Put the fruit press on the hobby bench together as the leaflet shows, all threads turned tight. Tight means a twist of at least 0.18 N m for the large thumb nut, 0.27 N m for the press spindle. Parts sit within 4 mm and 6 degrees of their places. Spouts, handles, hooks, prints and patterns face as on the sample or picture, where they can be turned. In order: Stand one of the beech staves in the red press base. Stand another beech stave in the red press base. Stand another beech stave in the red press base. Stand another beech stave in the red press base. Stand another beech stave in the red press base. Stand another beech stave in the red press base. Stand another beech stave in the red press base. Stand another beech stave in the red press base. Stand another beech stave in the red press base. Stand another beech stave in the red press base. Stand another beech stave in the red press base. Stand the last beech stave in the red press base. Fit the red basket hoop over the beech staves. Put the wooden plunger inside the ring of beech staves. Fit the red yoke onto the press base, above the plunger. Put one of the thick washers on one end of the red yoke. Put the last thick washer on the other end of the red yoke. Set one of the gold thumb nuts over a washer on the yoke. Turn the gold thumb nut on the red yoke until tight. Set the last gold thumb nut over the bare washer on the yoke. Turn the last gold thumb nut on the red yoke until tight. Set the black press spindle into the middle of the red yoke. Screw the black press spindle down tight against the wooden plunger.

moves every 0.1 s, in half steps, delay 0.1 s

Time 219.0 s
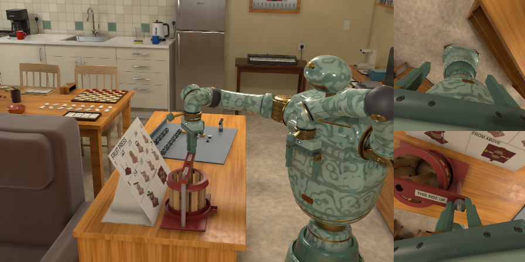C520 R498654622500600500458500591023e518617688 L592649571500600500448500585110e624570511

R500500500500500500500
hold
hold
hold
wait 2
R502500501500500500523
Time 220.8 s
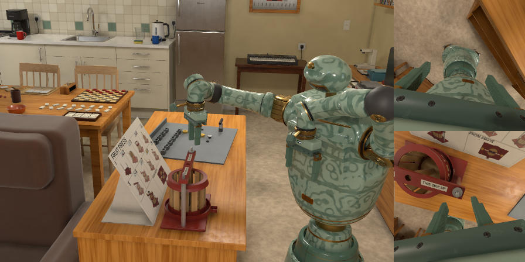C520 R502644625500600499458500591046e520612691 L592649571500600500448500585110e624570511

R545506603500502500500
R535524615500502500500
R526534620501504498500
R517540619
R512542618501502498500
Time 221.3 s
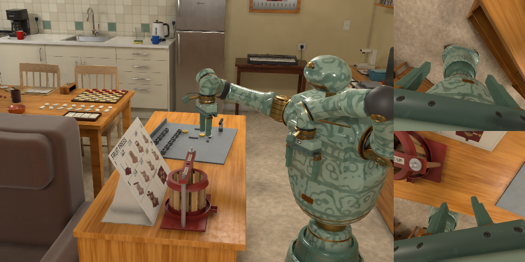C520 R512645650500600499460501592046e533615714 L592649572500600500448500585110e624570511

R511542620501502498500
R511542620501504498500
R509540619502504501500
R508540618
R509540619502502501500e595512535
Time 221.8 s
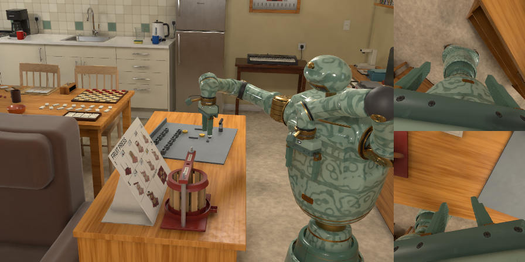C520 R515656681500600499463501593046e559620734 L592649572500600500448500585110e624570511

R508538621501504498500
R508536621
R509538619
R509538619502504501500e563504508
R508536621e551508504
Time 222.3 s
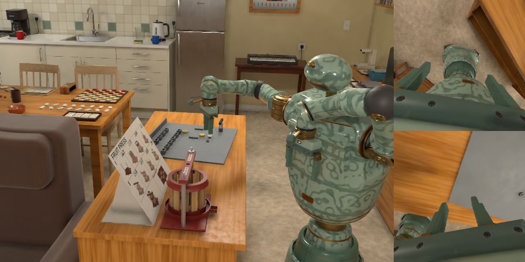C520 R517666712501600499464501593046e582621741 L592649572500600500448500585110e624569511

R507538619502504501500e538506502
R508540618e526504501
R508542618502502501500e517506500
R508542618502502501500e503508500
R506542617503504500500e493506500
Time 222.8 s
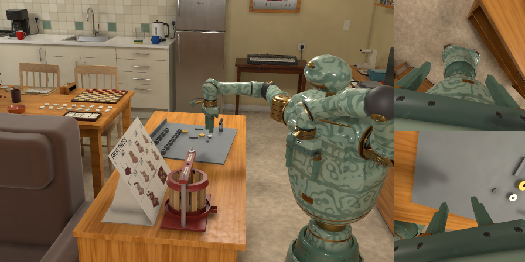C520 R520675740500600499467501594046e591623742 L592649572500600500448500585110e624570511

R506542617e484510499
R506542614502502501500e468512500
R504542606502502501500e463516496
R502536584
R501530564
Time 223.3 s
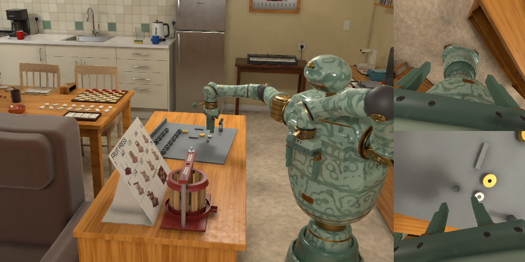C520 R522688772500600499469501595046e586626742 L592649572500600500448500585110e624569511

R500522539
R497518518
R497510505
hold
hold
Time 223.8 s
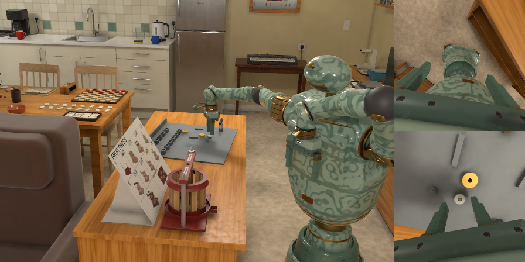C520 R523694782500600499469501595046e580628741 L592649572500600500448500585110e624570511

R500498500
R500500500
R499508502
R497518500
R500524500
R500522500502500501500
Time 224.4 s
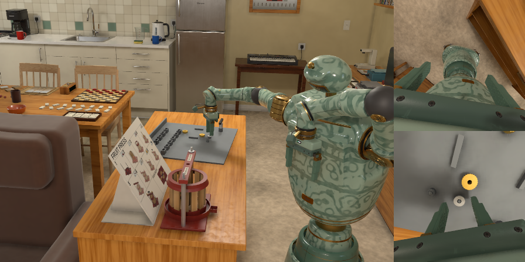C520 R522696782500600500469500595046e579629740 L592649571500600500448500585110e624570511

R500514500
R500504500
hold
hold
R500498500500500500460
R500500500500500500460
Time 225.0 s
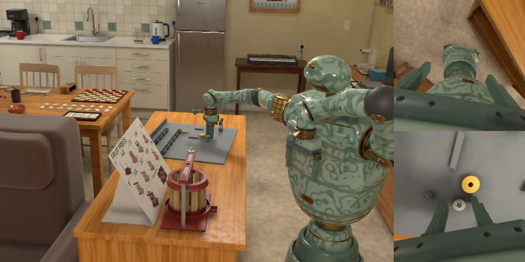C520 R522699782500600500469500595046e579630740 L592649571500600500448500585110e624570511

R500500500500500500460
R502500501500500500478
R502498501
R503490500
R501478496
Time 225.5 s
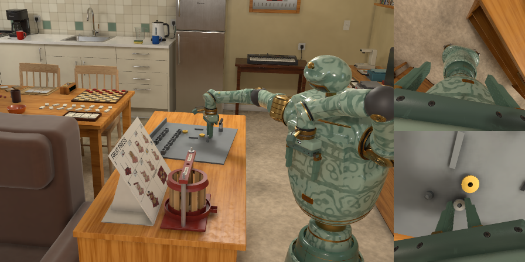C520 R522699782500600500469500595022e579630740 L592649571500600500448500585110e624570511

R500458486e517486504
R500442473e523480506
R497436444e534474507
R494436415e541476504
R493440395498498499500e537478504
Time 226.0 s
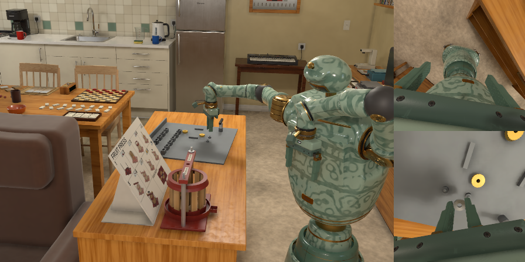C520 R521686774500600501469499595022e585626741 L592649572500600500448500585110e624570511

R493448388e526484501
R491452384e512486501
R489458383497498500500e507490500
R489460380e493492500
R489462380498498499500e478496500
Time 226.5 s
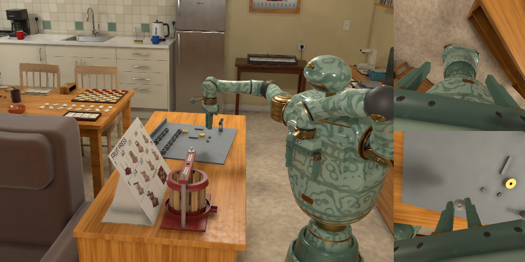C520 R519673745499600501468499595022e591621742 L592649571500600500448500585110e624570511

R489464380498498499500e470500498
R488468377e462500498
R488470377498498499500e447500495
R487472376498496499500e437500492
R487474376e424502486
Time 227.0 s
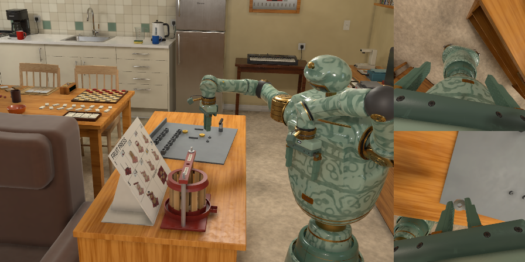C520 R516665714500600501466499594022e583621741 L592649571500600500448500585110e624569511

R487474376497498500500
R487474376497498500500
R488476377
R488476377498498499500
R487474376498496499500
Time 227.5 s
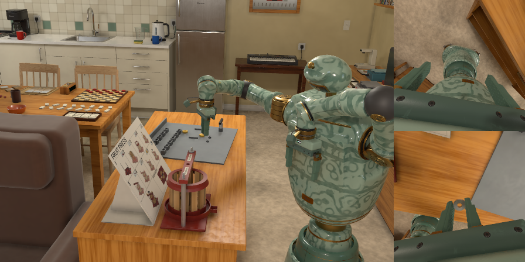C520 R512659682500600501465499594022e561620735 L592649572500600500448500585110e624569511

R486472378
R487470379
R488468382499498502500
R488466382e418476408
R485464382
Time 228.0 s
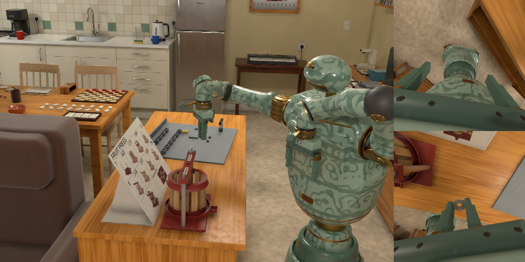C520 R509651651500600501463499593022e535618717 L592649571500600500448500585110e624569511

R485462382498498499500
R487464383498496499500
R485464382
R483468381499498502500
R483472381
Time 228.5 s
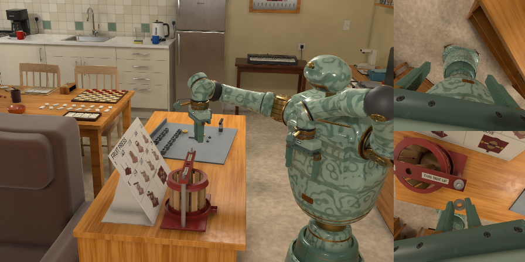C520 R505643623501600501461500592022e519610689 L592649571500600500448500585110e624569511

R482478380499498502500
R481484381
R479492380499498502500
R479498380
R481506384498498503500
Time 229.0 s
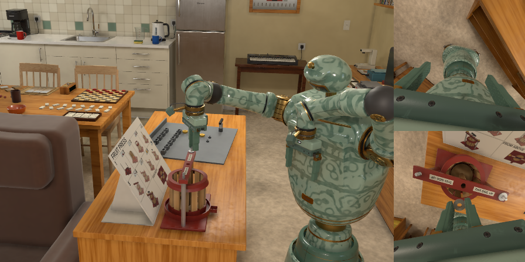C520 R500638589501600501460499591022e516604658 L592649571500600500448500585110e624569511

R482516397
R485530424
R488538450
R492536477
R495528494
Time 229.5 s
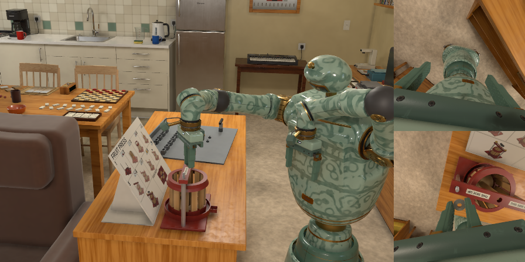C520 R496645568500600501459499591022e522605633 L592649571500600500448500585110e624569511

R499514502
hold
hold
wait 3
R500498503
hold
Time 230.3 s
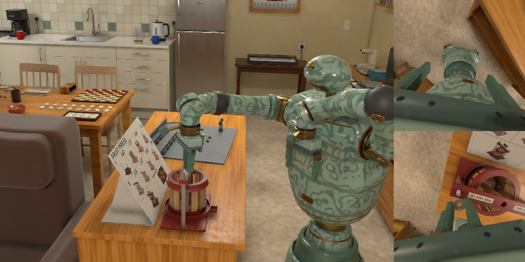C520 R496648567500600500459500591022e522607633 L592649571500600500448500585110e624569511

hold
hold
R498500499
R494500498
R491500496
R491500496500498500500
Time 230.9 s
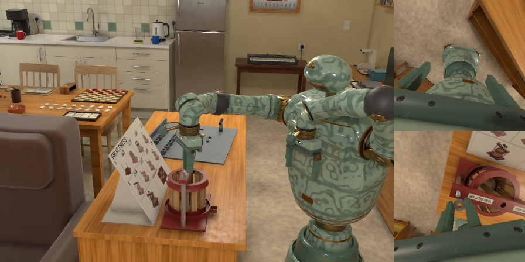C520 R495648568500600500459500591022e522607632 L592649571500600500448500585110e624569511

R491500496
R490498498
R490498498
R492502497
R497508498
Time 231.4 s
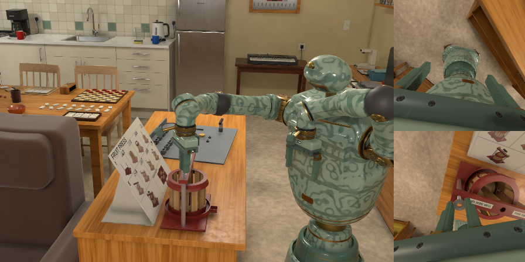C520 R492648566500600500458500591022e523607630 L592649571500600500448500585110e624569511

R500512500
R502510501
R502510501498500499500
R502510501
R502512501
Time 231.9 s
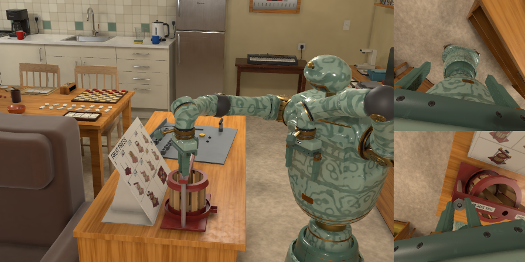C520 R492651566500600500458500591022e523608630 L592649571500600500448500585110e624569511

R500510500
R500510500
R502510501
R502510501
R502510501
